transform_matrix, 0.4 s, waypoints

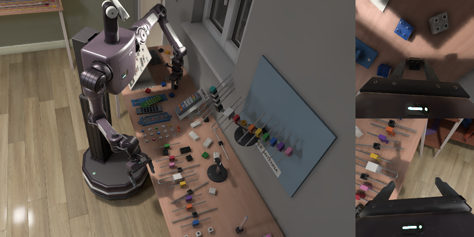R 437 -399 109, 45 -19 -88, -39 -92 0, 110. L 272 441 27, 0 0 -100, 21 98 0, 50. Base. Camera 797 -1141 1448, -20 66 -73, 92 37 9
right matrix: 0.806 -0.389 0.446 0.437 -0.342 -0.921 -0.187 -0.399 0.484 -0.002 -0.875 0.109; gripper: 0.110
left matrix: -0.978 0.210 -0.004 0.272 0.210 0.978 0.004 0.441 0.005 0.003 -1.000 0.027; gripper: 0.050
base: 0.000 0.000 0.000

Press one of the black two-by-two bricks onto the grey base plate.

right matrix: 0.806 -0.389 0.446 0.437 -0.342 -0.921 -0.185 -0.399 0.483 -0.004 -0.876 0.108
left matrix: -0.978 0.210 0.001 0.272 0.210 0.978 -0.003 0.441 -0.002 -0.003 -1.000 0.027; gripper: 0.020
